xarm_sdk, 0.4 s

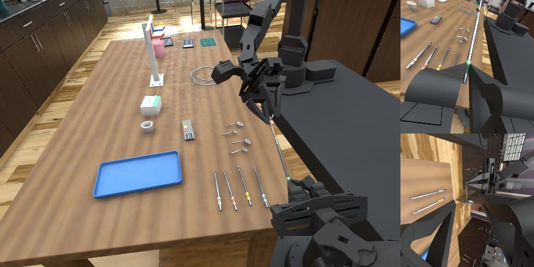R 323 -74 995, 3 87 -49, -20 48 85, 38. L 331 67 924, -5 -90 -44, -100 5 2, 5. Camera 537 320 1315, -10 -76 -64, -98 19 -7
right.set_servo_cartesian([323.3, -74.2, 994.8, 119.6, 10.8, -176.0])
right.set_gripper_position(483)
left.set_servo_cartesian([330.6, 67.1, 923.6, 177.0, -64.1, -90.0])
left.set_gripper_position(62)

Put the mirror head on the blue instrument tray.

right.set_servo_cartesian([322.9, -75.2, 992.8, 124.7, -31.5, -202.1])
left.set_servo_cartesian([330.5, 66.9, 923.7, 177.0, -64.1, -90.0])
left.set_gripper_position(5)
